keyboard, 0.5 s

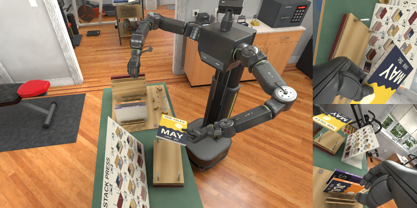R -127 641 955, 2 100 -7, -29 -6 -95, 16, tips 13 26 104, 18 54 105, 3 55 105, -10 55 102, -23 56 92. L 114 716 580, -92 -22 33, 33 -88 34, 3, tips 14 -30 105, 19 -46 107, 4 -45 105, -10 -43 102, -23 -40 92. Base. Camera 922, -1 68 74, 100 2 0

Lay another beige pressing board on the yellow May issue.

R> a61 f49 w88 i4 q19 j25 x7 thumb 0 3 0 index 0 -2 -1 middle 0 -2 1 ring 0 -1 0 little 0 -1 0 L> d9 f41 s41 i11 q8 l8 x3
